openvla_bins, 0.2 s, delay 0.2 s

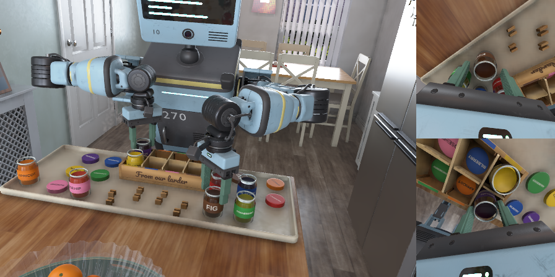R -206 16 1016, -7 92 39, -82 17 -55, 51. L 16 133 807, -7 92 39, -57 -35 74, 68. Base. Camera 1409, 7 -92 -39

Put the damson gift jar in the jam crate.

128 129 128 129 128 128 93 128 128 128 128 128 128 158 128 128 128
